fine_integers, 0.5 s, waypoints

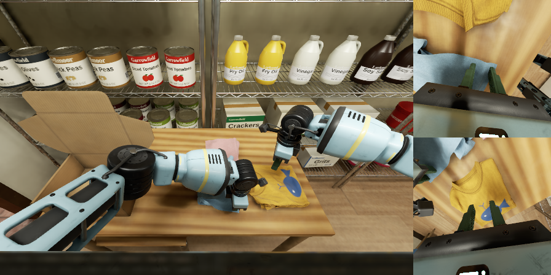R 477 -264 945, 0 0 -100, 90 -43 1, 33. L 376 -109 817, 1 1 -100, -100 1 -1, 30. Base. Head 0 44. Camera 105 0 1439, 72 0 -69, 0 -100 0
47746,-26415,94461,26505,16786,49,3283,37616,-10941,81697,-21982,22196,-27,2969,0,0,0,14,7676

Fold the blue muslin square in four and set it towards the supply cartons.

47733,-26411,94497,26505,16786,48,3283,37596,-10853,80959,-21976,22196,-35,2906,0,1,0,14,7666
